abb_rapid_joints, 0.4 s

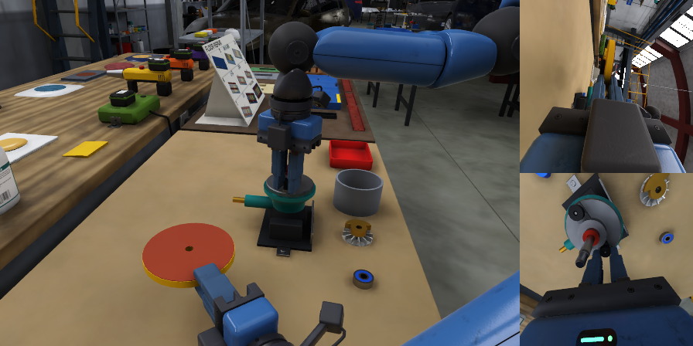R joints -26 19 76 0 -94 -56, 504 -13 121, 0 0 -100, -99 15 0, 18. L joints 29 9 39 107 -72 -45, 523 230 95, 80 -59 0, 0 0 100, 10. Torso joints 845. Base. Camera 336 523 416, 34 -83 -44, -92 -39 1
T_ROB_R: MoveAbsJ [-25.5,18.5,75.8,0.1,-94.3,-55.9], vmax, fine, tool0;
T_ROB_R: g_MoveTo 17.8;
T_ROB_L: MoveAbsJ [29.1,8.7,39.0,107.2,-72.2,-45.0], vmax, fine, tool0;
T_ROB_L: g_MoveTo 10.3;
Set_torso [845.0];
Set_base [0.0,0.0,0.0];

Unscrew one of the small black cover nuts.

T_ROB_R: MoveAbsJ [-25.7,17.1,77.9,0.1,-95.0,-107.1], vmax, fine, tool0;
T_ROB_R: g_MoveTo 11.8;
T_ROB_L: MoveAbsJ [29.1,8.8,38.9,107.3,-72.4,-45.1], vmax, fine, tool0;
T_ROB_L: g_MoveTo 0.0;
